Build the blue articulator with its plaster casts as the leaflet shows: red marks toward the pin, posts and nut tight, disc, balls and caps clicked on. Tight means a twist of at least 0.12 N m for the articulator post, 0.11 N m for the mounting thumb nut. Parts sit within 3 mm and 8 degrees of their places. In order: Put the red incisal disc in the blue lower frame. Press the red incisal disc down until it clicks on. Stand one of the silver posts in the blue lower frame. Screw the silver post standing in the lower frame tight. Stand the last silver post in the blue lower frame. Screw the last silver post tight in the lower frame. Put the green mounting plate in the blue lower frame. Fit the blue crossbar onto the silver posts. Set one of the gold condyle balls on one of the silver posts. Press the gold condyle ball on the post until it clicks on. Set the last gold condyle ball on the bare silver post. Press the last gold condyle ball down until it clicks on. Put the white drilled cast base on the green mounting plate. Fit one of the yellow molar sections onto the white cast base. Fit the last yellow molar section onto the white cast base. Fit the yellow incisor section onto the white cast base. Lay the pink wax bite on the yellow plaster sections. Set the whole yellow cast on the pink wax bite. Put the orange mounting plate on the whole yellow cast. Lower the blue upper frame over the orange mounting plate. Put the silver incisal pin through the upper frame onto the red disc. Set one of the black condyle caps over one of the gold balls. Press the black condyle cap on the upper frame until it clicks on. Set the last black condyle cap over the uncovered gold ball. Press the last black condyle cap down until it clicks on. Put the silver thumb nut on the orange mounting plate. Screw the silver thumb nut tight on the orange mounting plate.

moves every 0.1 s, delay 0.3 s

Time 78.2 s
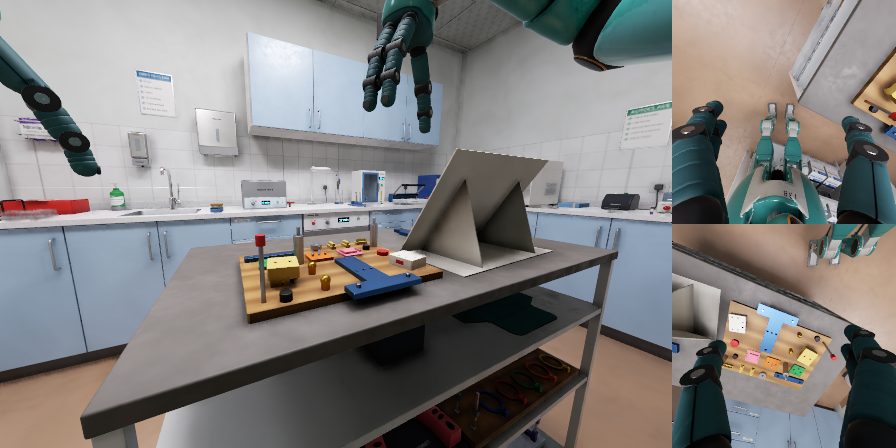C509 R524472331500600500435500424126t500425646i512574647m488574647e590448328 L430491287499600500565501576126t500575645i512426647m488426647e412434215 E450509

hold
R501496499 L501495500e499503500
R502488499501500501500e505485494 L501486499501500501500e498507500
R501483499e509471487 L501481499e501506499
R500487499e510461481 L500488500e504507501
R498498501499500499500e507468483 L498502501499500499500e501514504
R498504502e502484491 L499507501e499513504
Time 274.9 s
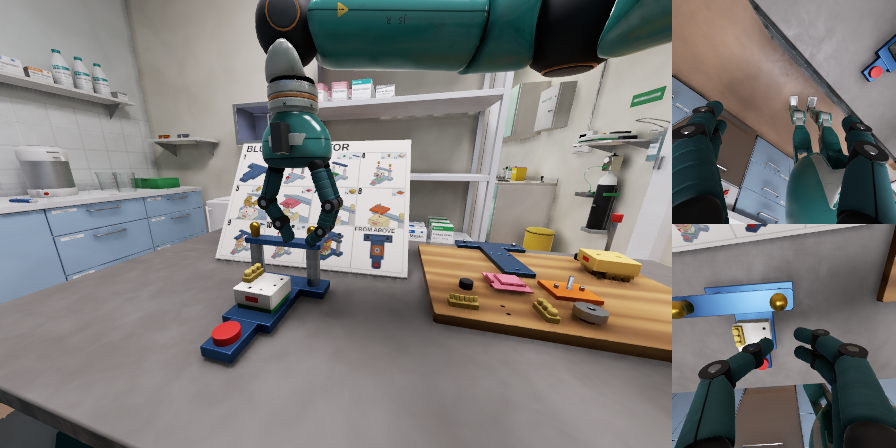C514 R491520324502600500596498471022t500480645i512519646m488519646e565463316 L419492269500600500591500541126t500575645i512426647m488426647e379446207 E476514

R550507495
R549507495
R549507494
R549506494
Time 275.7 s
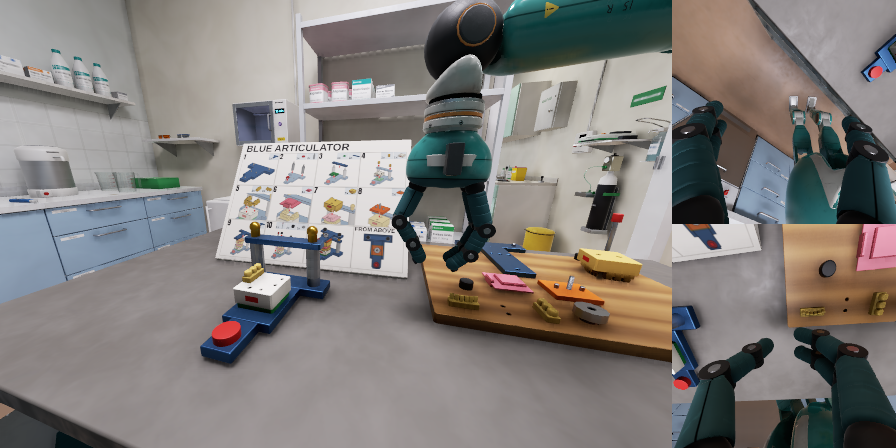C514 R536526319500600501596500472022t500480645i512519646m488519646e608459301 L419491269500600500591500541126t500575645i512426647m488426647e379446207 E476514

R547507494
R537510495
R525512497
R513512499
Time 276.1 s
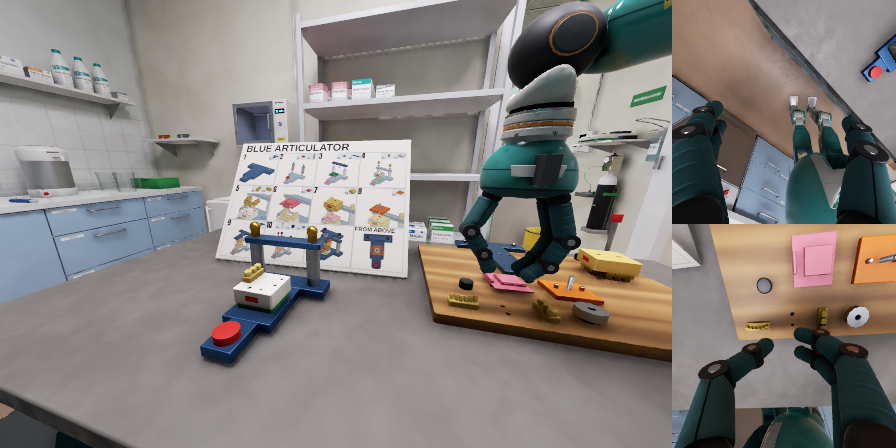C514 R558529317500600501596500473022t500480645i512519646m488519646e624453284 L419491269500600500591500541126t500575645i512426647m488426647e379446207 E476514

R504509500500500499500
R500506501
hold
R500501500
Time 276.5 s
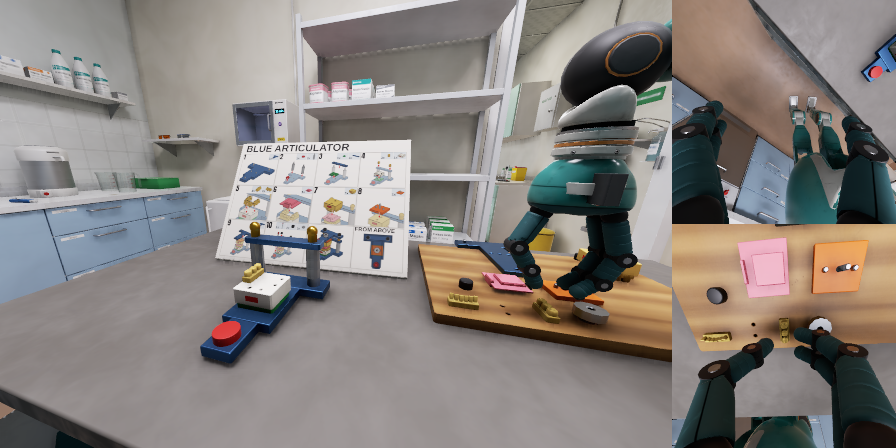C514 R570533315500600500596500473022t500480645i512519646m488519646e628449276 L419491269500600500591500541126t500575645i512426647m488426647e379446207 E476514

hold
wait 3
R500507499t500502500i500499500m500499500
R500513499t500505498i500496499m500497499
R500512500t500501500i500499500m500499500
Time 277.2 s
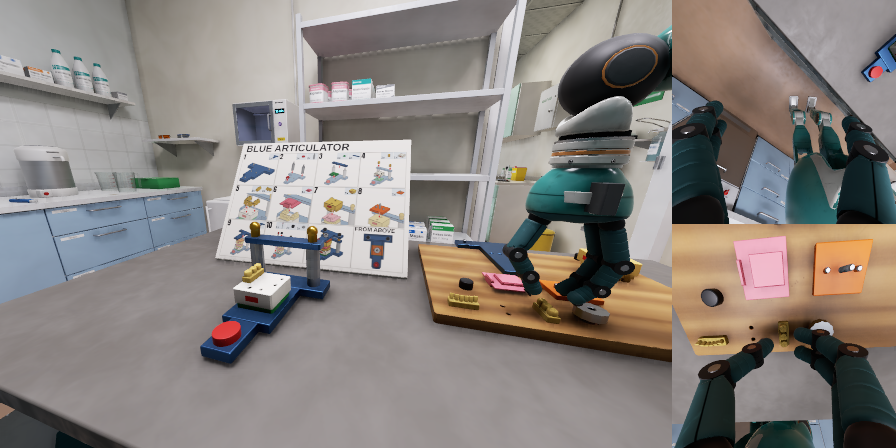C514 R570535315501600500596499473022t500480645i512519646m488519646e628449277 L419491269500600500591500541126t500575645i512426647m488426647e379446207 E476514

R500508501t500503499i500497499m500497499
R500505500t500499500i500500501m500501500
R500503500t500503499i500497499m500498499
Rt500498501i500501501m500501501
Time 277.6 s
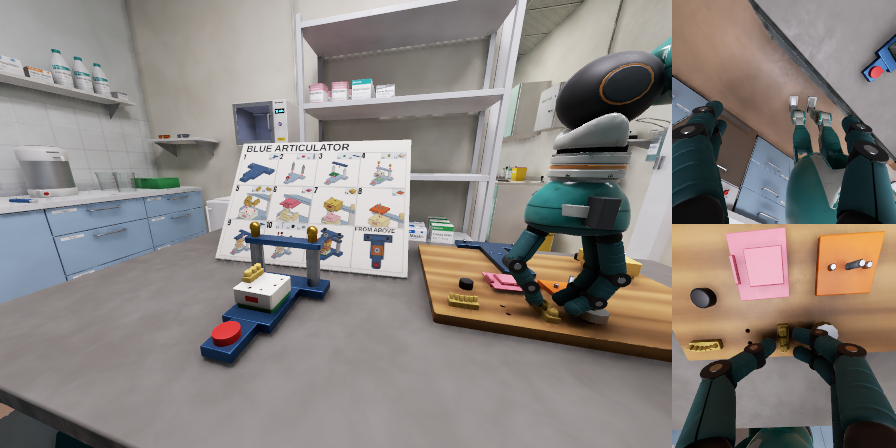C514 R570539315501600500596499473017t500483644i512517646m488517646e628451278 L419491269500600500591500541126t500575645i512426647m488426647e379446207 E476514

hold
R500500500t500498501
Ri500501500
Rt500503500i500495500m500496500
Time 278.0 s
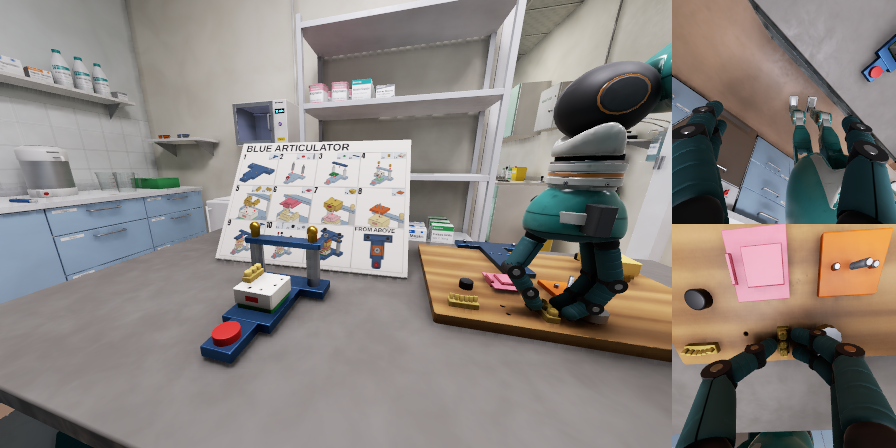C514 R570541315501600500596499473016t500483645i512516646m488517646e628451278 L419491269500600500591500541126t500575645i512426647m488426647e379446207 E476514

Rt500504500i500494500m500495500
Rt500504500m500495500
Rt500504500i500494499m500495500
Rt500504500i500494499m500495500
Rt500500501i500499500m500499500
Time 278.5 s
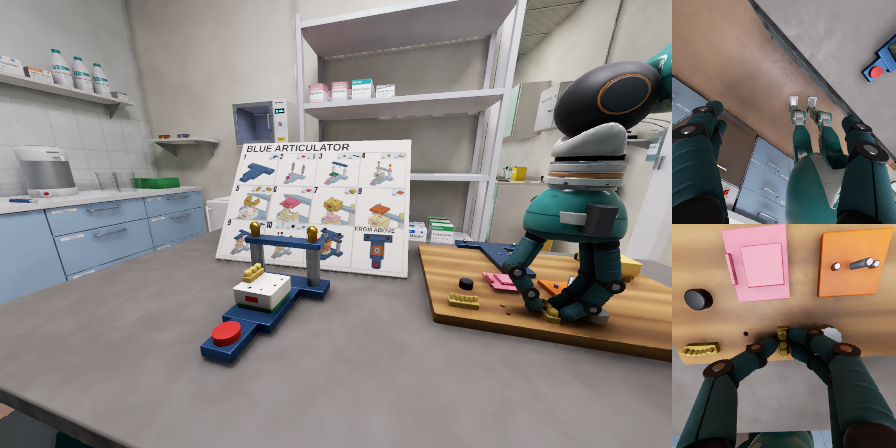C514 R570541315501600500596499473012t500485645i512513647m488514647e628451278 L419491269500600500591500541126t500575645i512426647m488426647e379446207 E476514

Rt500503499i500497499m500498499
Rt500507497i500495498m500495498
hold
Rt500507497i500494498m500494498
hold
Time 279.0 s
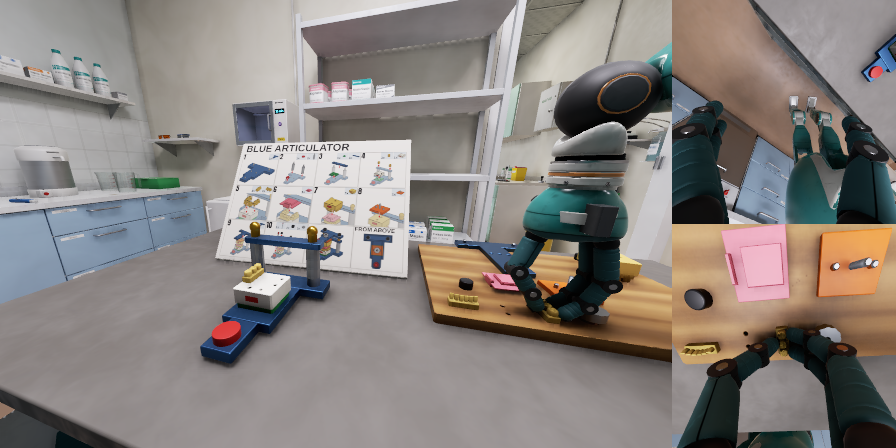C514 R570541315501600500596499473008t500486646i512510647m488512647e628451278 L419491269500600500591500541126t500575645i512426647m488426647e379446207 E476514

hold
R500497500
R500492500
R498484500
R492478501
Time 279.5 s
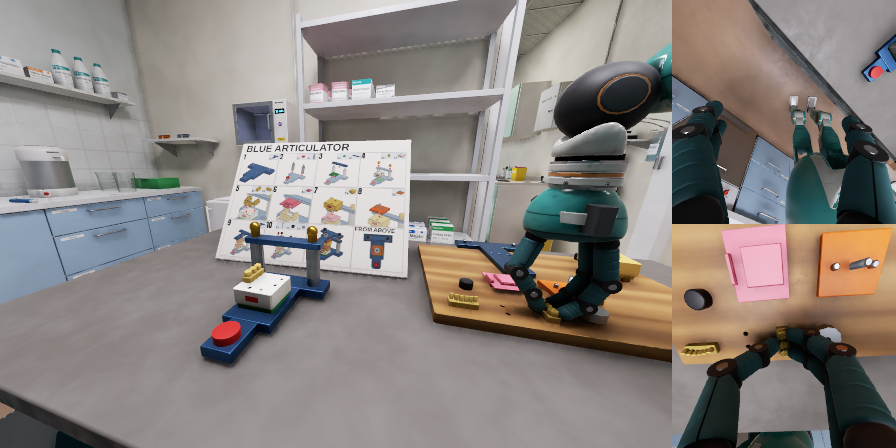C514 R571541315501600500596499473006t500487645i512510647m488511647e628451278 L419491269500600500591500541126t500575645i512426647m488426647e379446207 E476514

R475479502
R458485504
R449491505e474516540
R447494505e468515541
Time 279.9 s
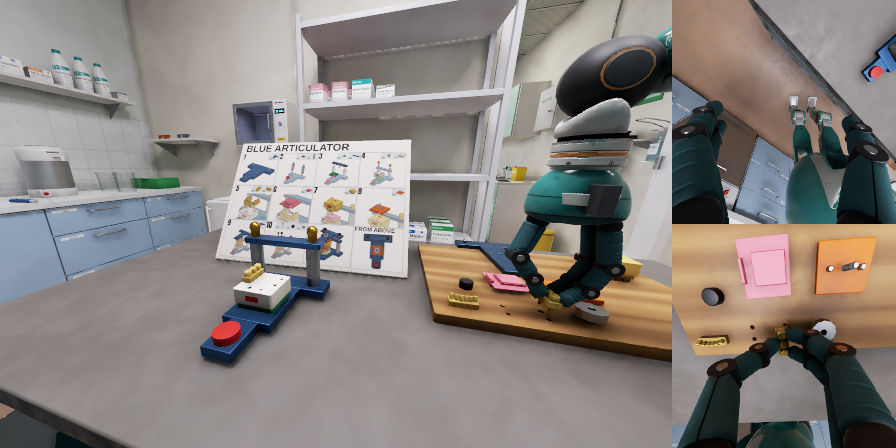C514 R569534315501600501596499473006t500487645i512510647m488511647e628450277 L419491269500600500591500541126t500575645i512426647m488426647e379446207 E476514

R447495505e464514539
R447495505500500501500
R446496505
R446496505
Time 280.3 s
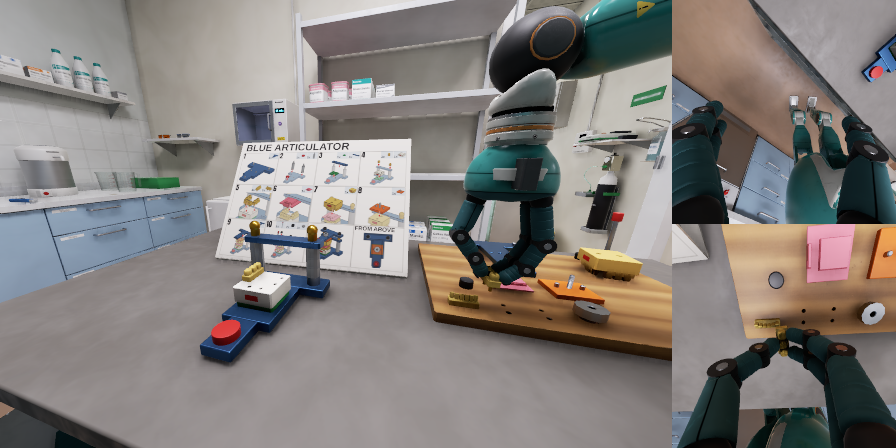C514 R548529317501600500596499473006t500487645i512510647m488511647e617456293 L419491269500600500591501541126t500575645i512426647m488426647e379446207 E476514

R446496505500500499500
R446496505
R447496505500501499500
R447495505500501499500e445501512
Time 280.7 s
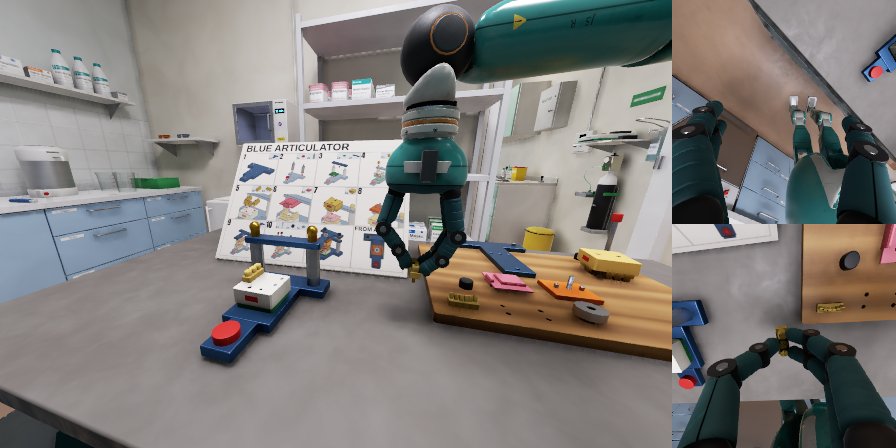C514 R524527319500600500596500473006t500487645i512510647m488511647e598462308 L419491269499600500591500541126t500575645i512426647m488426647e379446207 E476514

R446495505500500499500e444499508
R448496505
R459502503
R471506502501500500500
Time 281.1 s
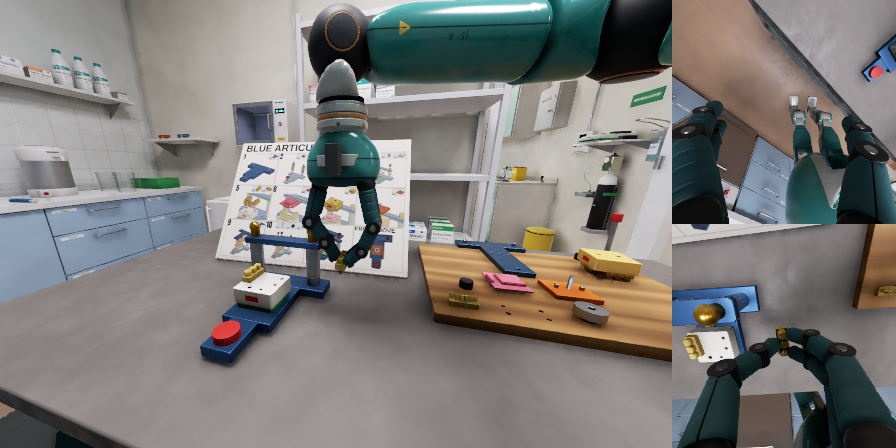C514 R500525321503600499596497472006t500487645i512510647m488511647e573465316 L419491269499600500591501541126t500575645i512426647m488426647e379446207 E476514

R485509502
R495509501
R500507500
hold
